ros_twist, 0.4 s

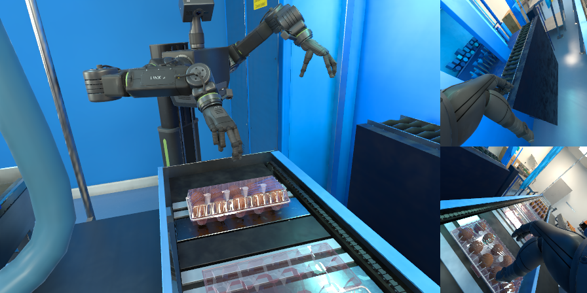R 467 -468 156, 5 -4 -100, 86 -50 6, 70, tips 13 -2 105, 20 80 105, 5 81 105, -9 34 56, -18 33 50. L 568 -40 289, 0 0 -100, -100 0 0, 81, tips 13 10 103, 18 -89 104, 3 -90 105, -11 -90 102, -24 -88 86. Camera 809 -1018 420, -52 78 -36, 84 53 -7

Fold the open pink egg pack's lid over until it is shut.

finished: true
